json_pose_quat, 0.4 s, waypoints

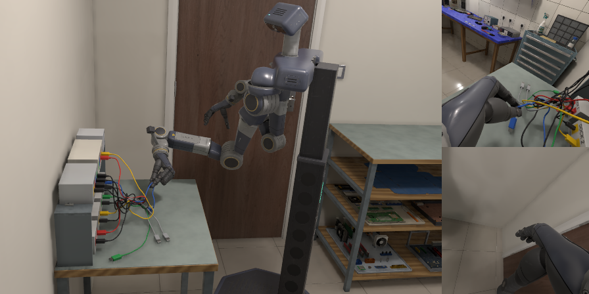R 390 -279 133, 0 0 -100, 100 0 0, 96, tips 15 -12 123, 21 106 124, 4 106 125, -13 107 122, -28 104 102. L 405 421 106, 19 79 -58, 97 -24 0, 0, tips 13 -42 126, 17 -51 126, 6 -45 63, -10 -43 56, -22 -42 51. Base. Camera -224 1760 834, 26 -90 -36, -95 -30 8
{"right": {"position": [0.390, -0.279, 0.133], "rotation": [0.001, -0.707, -0.707, -0.001], "gripper": 0.096, "thumb": [0.015, -0.012, 0.123], "index": [0.021, 0.106, 0.124], "middle": [0.004, 0.106, 0.125], "ring": [-0.013, 0.107, 0.122], "little": [-0.028, 0.104, 0.102]}, "left": {"position": [0.405, 0.421, 0.106], "rotation": [0.282, -0.700, -0.549, -0.360], "gripper": 0.000, "thumb": [0.013, -0.042, 0.126], "index": [0.017, -0.051, 0.126], "middle": [0.006, -0.045, 0.063], "ring": [-0.010, -0.043, 0.056], "little": [-0.022, -0.042, 0.051]}, "base": [0.000, 0.000, 0.000]}

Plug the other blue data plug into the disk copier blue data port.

{"right": {"rotation": [0.000, -0.707, -0.707, -0.002]}, "left": {"position": [0.371, 0.435, 0.088], "rotation": [0.254, -0.739, -0.496, -0.379], "thumb": [0.016, -0.055, 0.121], "index": [0.019, -0.039, 0.121]}}
